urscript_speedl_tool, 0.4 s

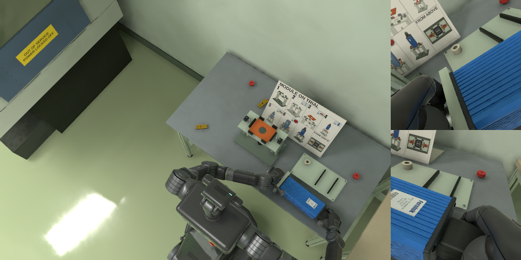R 485 2003 275, -32 90 28, 66 0 75, 37, tips 15 19 124, 21 75 125, 4 67 124, -12 67 122, -28 70 109. L 264 1990 474, 9 99 -9, -67 -1 -75, 10, tips 16 -29 123, 16 -64 124, 6 -45 64, -10 -40 59, -21 -40 53. Base. Camera 2026, -10 92 37, 99 10 0

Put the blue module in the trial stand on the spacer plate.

speedl(in_tool([0.000, 0.000, 0.000, 0.00, 0.00, 0.00]), a=5) # right
rq_move(201) # right
set_thumb([0.000, 0.005, -0.002]) # right
set_index([0.001, -0.012, -0.003]) # right
set_middle([0.000, -0.004, 0.000]) # right
set_ring([0.000, -0.007, 0.000]) # right
set_little([0.000, -0.007, 0.000]) # right
speedl(in_tool([0.000, -0.001, 0.001, 0.00, 0.00, 0.00]), a=5) # left
rq_move(255) # left
set_thumb([0.000, 0.000, 0.000]) # left
set_index([0.000, 0.000, 0.000]) # left
set_middle([0.000, 0.000, 0.000]) # left
set_ring([-0.002, -0.004, -0.005]) # left
set_little([-0.001, -0.002, -0.004]) # left
set_base([0.000, 0.000, 0.000])
